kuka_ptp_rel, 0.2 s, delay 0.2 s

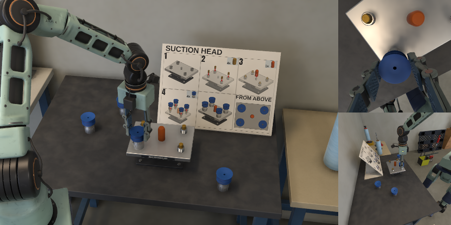R joints 7 42 -53 109 44 52 138, 347 -340 961, 0 1 -100, -65 -76 -1, 50. Torso joints 411. Base. Camera -705 -160 1930, 74 -20 -64, -26 -97 0

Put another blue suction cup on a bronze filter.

GRIP(64.7)
